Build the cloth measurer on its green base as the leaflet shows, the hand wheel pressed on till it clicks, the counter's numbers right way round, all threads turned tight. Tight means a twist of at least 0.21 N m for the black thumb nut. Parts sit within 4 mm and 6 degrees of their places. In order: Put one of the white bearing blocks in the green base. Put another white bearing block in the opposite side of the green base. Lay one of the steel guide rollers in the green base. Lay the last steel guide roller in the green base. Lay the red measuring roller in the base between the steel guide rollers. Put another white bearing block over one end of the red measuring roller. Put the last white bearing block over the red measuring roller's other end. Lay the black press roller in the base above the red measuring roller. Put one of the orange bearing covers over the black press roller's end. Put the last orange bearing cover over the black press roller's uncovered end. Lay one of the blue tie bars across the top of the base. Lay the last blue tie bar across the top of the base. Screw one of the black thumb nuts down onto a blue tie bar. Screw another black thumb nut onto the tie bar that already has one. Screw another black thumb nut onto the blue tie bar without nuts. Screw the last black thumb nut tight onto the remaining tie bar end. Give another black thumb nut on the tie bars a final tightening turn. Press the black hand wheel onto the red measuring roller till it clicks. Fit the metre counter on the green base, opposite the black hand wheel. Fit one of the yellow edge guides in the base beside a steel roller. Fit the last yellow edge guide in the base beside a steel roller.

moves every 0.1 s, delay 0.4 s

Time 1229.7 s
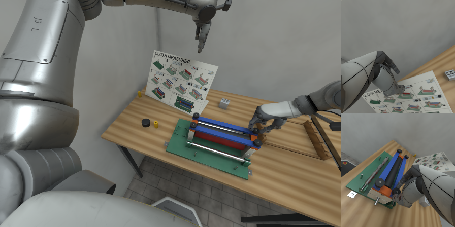C548 R584600316500600500409500542009t516534633i517569635m507548568r489547560e645528232 L533551402500600500465500406024t514477634i516421636m507453580r489457571e442498338

R501499499500519499500t504538482
R501499499500522499500t504538482
R500498499501520499500t504538482
R500498499501512500500t504538482
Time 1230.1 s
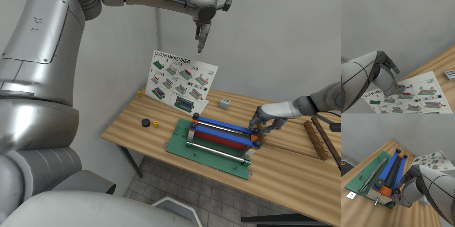C548 R584600316500600500411500546009t516534633i517569635m507548568r489547560e645526230 L533551402500600500465500406024t514477634i516421636m507453580r489457571e442498338

Rt504538482
Rt504538482
Rt504538482
R500498499500503499500t504538482
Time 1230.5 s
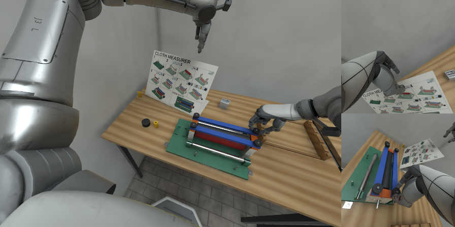C548 R584600316500600500428500569009t516534633i517569635m507548568r489547560e646525226 L533551402500600500465500406024t514477634i516421636m507453580r489457571e442498338

R501499499500511499500t504538482
R500499499500519499500t504538482
R500498499500523499500t504538482
R501498499501520500500t504538482
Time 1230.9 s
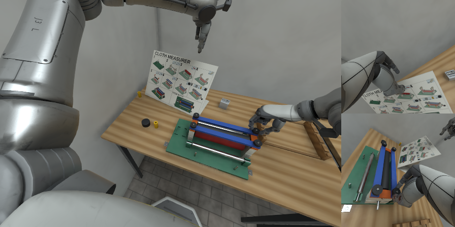C548 R584600316500600500430500571009t516534633i517569635m507548568r489547560e646526226 L533551402500600500465500406024t514477634i516421636m507453580r489457571e442498338

R500498499501511500500t504538482
R500498499500504499500t504538482
R500498499500501499500t504538482
Rt504538482
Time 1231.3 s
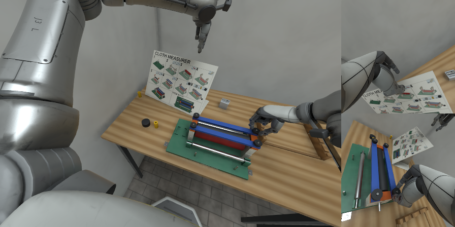C548 R584600316500600499451501587009t516534633i517569635m507548568r489547560e647528224 L533551402500600500465500406024t514477634i516421636m507453580r489457571e442498338

Rt504538482
Rt502526490i504472489
Rt501506498i501493498
R500498499t500499500i497500500
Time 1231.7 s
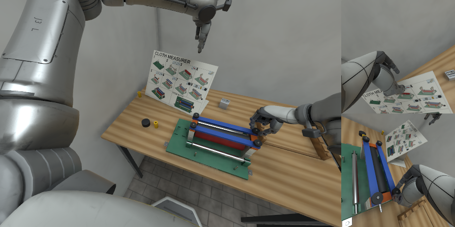C548 R584600316500600500457500590009t516534633i517569635m507548568r489547560e647529224 L533551402500600500465500406024t514477634i516421636m507453580r489457571e442498338

Ri496501500
Ri499500500
Rt500499500i499500499
Rt500497500i499502499
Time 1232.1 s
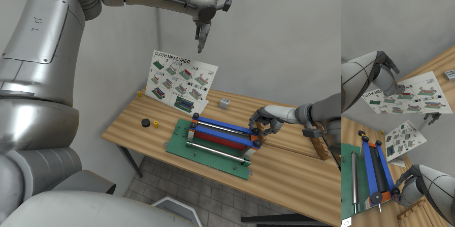C548 R584600316500600500457500590011t516532634i519570636m507548568r489547560e647529224 L533551402500600500465500406024t514477634i516421636m507453580r489457571e442498338

Rt498491500i498507499m500499505r500498504
Rt499493500i499509500m500498508r500497507
Ri499505500m500498508r500497507
R498500499500495500500i500500501m500500506r500499506e498494504
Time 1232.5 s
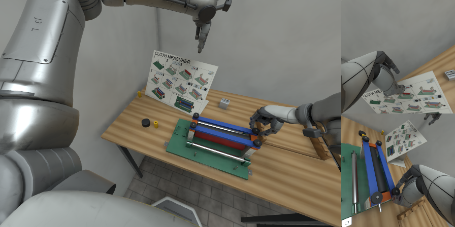C548 R584600316500600500457500590014t515531634i517572635m507548568r489547560e647529224 L533551402500600500465500406024t514477634i516421636m507453580r489457571e442498339

R499500499499481500500m500501504r500500504e496485507
R500500499500468499500i500498500m500501503
R499499500500462499500
R498499500500461500500r500500501e499509522
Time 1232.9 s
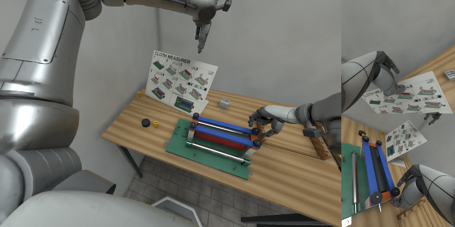C548 R584600316500600500455500589023t514524634i516579635m507546577r489543568e646527224 L533551402500600500465500406024t514477634i516421636m507453580r489457571e442498339

R498498500500460500500
R498499499499455500500
R498499499499450500500
R498499500499448500500
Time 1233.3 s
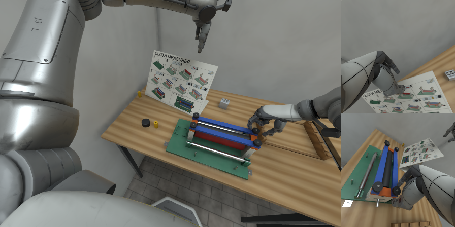C548 R585600316501600500416501554023t514524634i516578635m507547580r489544571e645525229 L533551402500600500465500406024t514477634i516421636m507453580r489457571e442498339

R498499500499448500500
R498499499499449499500e482513548
R499500499499451499500
R499499499499468499500
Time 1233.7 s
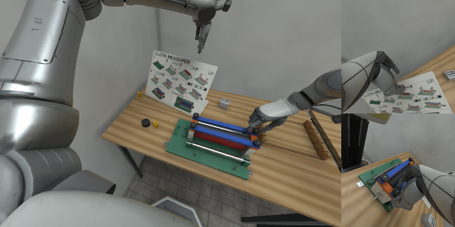C548 R584601316500600502401501485023t514524634i516578635m507547580r489544571e643533245 L533551402500600500465500406024t514477634i516421636m507453580r489457571e442498338

R499499499499487499500
hold
hold
hold
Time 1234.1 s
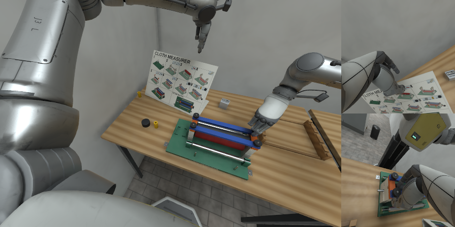C548 R584600316499600501430500428023t514524634i516578635m507547580r489544571e637537259 L533551402500600500465500406024t514477634i516421636m507453580r489457571e442498338

Ri500499500
Rt501504500i500496500
hold
Ri500495500
Rt501503501i500495500
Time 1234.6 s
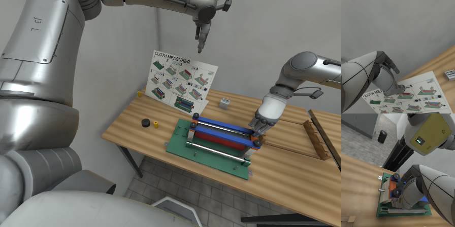C548 R584600316499600501432500426023t514524634i516578635m507547580r489544571e636537261 L533551402500600500465500406024t514477634i516421636m507453580r489457571e442498338

Ri500495500
Rt501503500i500495500
Rt501505500i499500500
Rt500501500i500498500
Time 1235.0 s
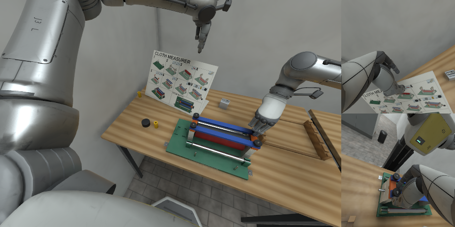C548 R584600316500600500432500426016t515528634i517572635m507547580r489544571e636537261 L533551402500600500465500406024t514477634i516421636m507453580r489457571e442498338

Rt501515496i502484495m500500499r500500499
Rt503530489i506468487m500500496r500500497
Rt505541480i509458478
R499499500500501500500t504540481m500500497r500500497
R498499500500509499500t505540481m500500497r500500497e501497497
R498499500500518499500t504539481m500500497r500500497
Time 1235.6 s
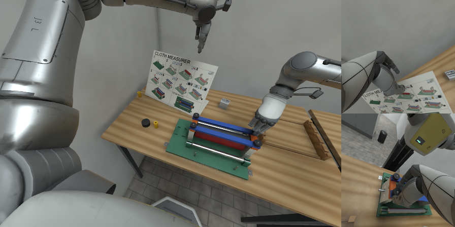C548 R584601316500600500432500426010t515532634i516569635m507547578r489544570e636537261 L533551402500600500465500406024t514477634i516421636m507453580r489457571e442498338

R498499500501522500500t504539481m500500497r500500497
R498499500501522500500t504539481m500500497r500501497
R498499500500515500500t504539481m500500497r500501497
Rt504539481i508459478m500500497r500501497
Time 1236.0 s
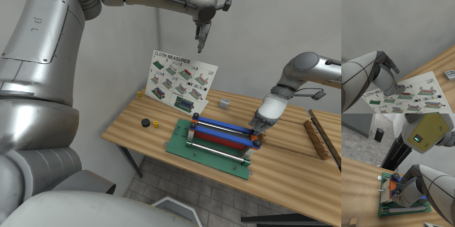C548 R585600316501600500423500436009t516533634i516569635m507547574r489544566e638536258 L533551402500600500465500406024t514477634i516421636m507453580r489457571e442498338

Rt504539481m500500497
Rt504539481m500501498r500501498
Rt504538481
R498499500501500500500t504538481r500501499
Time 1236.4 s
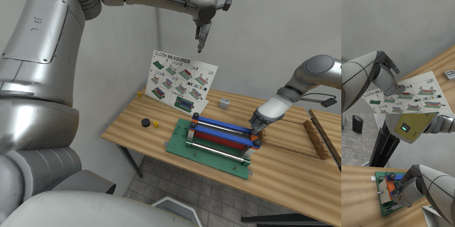C548 R584600316500600500411500454008t516533634i517569635m507547570r489545562e640535253 L533550402500600500465500406024t514477634i516421636m507453580r489457571e442498339

Rt504538481i507459478
Rt504538482
Rt504538482
Rt504538482
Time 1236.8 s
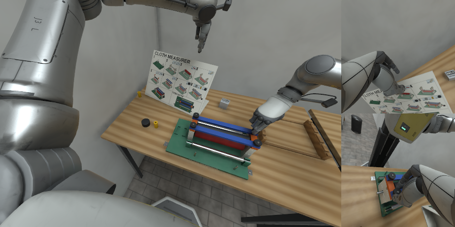C548 R584600316500600500411500454009t516534633i518569635m507548568r489546560e640535253 L533550402500600500465500406024t514477634i516421636m507453580r489457571e442498338

Rt504539482
Rt504539482
Rt504539482
Rt504539482
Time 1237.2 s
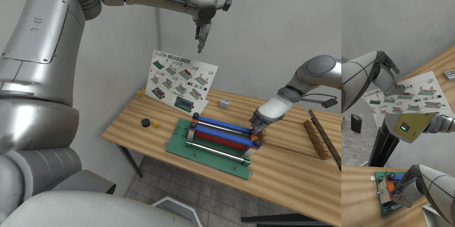C548 R584600316500600501411500454009t516533633i517569635m507548568r489546560e640535253 L533550402500600500465500406024t514477634i516421636m507453580r489457571e442498338

Rt504539482
Rt504539482
Rt504539481
Rt504539481
